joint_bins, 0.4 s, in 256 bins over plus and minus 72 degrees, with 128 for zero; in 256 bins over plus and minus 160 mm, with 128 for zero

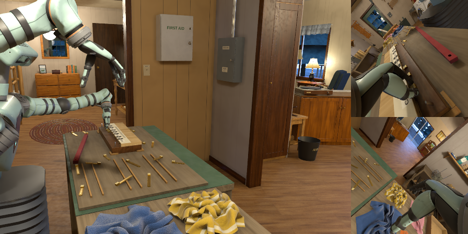R joints 51 136 -11 97 158 -95 40, 379 -411 421, 0 0 -100, 100 0 0, 81, tips 13 -10 103, 18 89 104, 3 90 105. L joints 63 62 -17 36 147 -143 -43, 532 489 59, -6 0 -100, -6 100 0, 7, tips 13 -25 105, 13 -53 105, 5 -38 52. Torso joints 186. Base. Camera 258 -1178 506, 39 89 -23, 92 -40 1

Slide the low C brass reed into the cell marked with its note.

128 128 128 128 128 128 128 255 128 128 128 128 128 128 128 128 128 122 134 128 147 135 133 141 46 128 128 127 127 128 128 128 128 133 128 128 128 128
